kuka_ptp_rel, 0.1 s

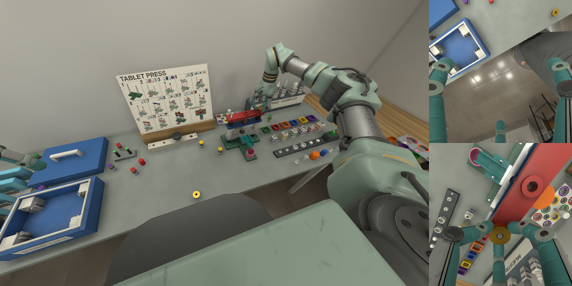R joints 87 48 -86 61 -128 110 157, 589 -433 226, 0 0 -100, 100 1 0, 26, tips 0 -20 146, 16 11 146, -22 9 147. L joints 131 67 -96 122 -111 138 -83, 328 329 451, 0 0 -100, 0 -100 0, 142, tips 0 82 147, 71 -41 147, -71 -41 147. Torso joints 473. Base. Camera 98 -24 683, 59 -20 -78, -31 -95 0

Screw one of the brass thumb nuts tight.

R: PTP_REL {A1 -3.01, A2 -0.42, A3 6.57, A4 0.02, A5 -6.16, A6 4.21, A7 2.02}
R: GRIP(11.5)
L: PTP_REL {A1 0.10, A2 -0.03, A3 0.02, A4 -0.05, A5 -0.01, A6 0.13, A7 -0.08}
